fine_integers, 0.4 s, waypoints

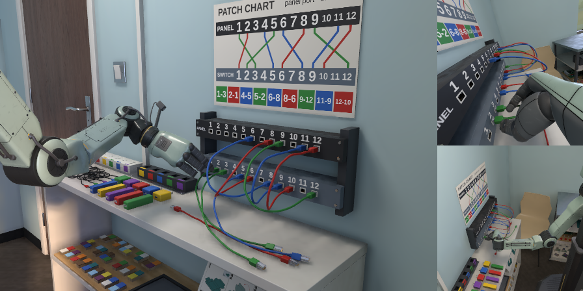R 186 663 134, 43 66 -62, 84 -55 0, 9, tips 20 37 149, 21 76 150, 8 52 85, -13 49 78. Base. Camera 698 -254 411, -45 87 -20, 89 45 0
18625,66331,13353,-22070,-11931,-10600,858,2022,3650,14868,2089,7618,15015,829,5218,8536,-1347,4865,7843,0,0,0

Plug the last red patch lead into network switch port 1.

15474,63739,14888,-21019,-15506,-8825,824,1922,3650,14868,2090,7518,15015,820,5210,8972,-1350,4804,8018,-23,1,2
